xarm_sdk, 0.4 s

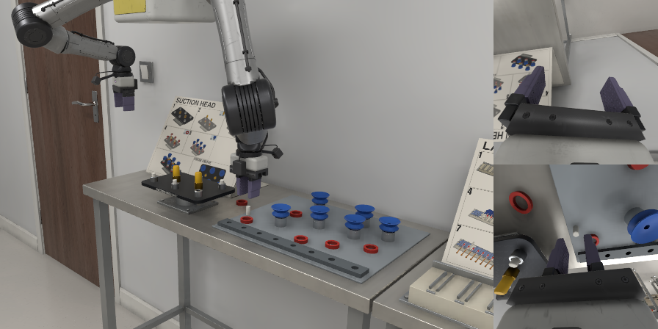R 169 -161 69, 0 0 -100, 30 -95 0, 28. L 24 475 231, 0 0 -100, 0 100 0, 94. Base. Camera -477 -1253 489, 49 83 -26, 86 -50 1
right.set_servo_cartesian([169.4, -160.9, 68.8, -179.9, 0.0, 17.4])
right.set_gripper_position(257)
left.set_servo_cartesian([24.4, 474.6, 231.4, 180.0, 0.0, -180.0])
left.set_gripper_position(850)
base.move(0.0, 0.0, 0.0)

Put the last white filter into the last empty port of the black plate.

right.set_servo_cartesian([168.6, -161.6, 44.0, -180.0, 0.0, 17.6])
left.set_servo_cartesian([24.4, 474.6, 231.3, 180.0, 0.0, -180.0])
base.move(0.0, 0.1, 0.0)
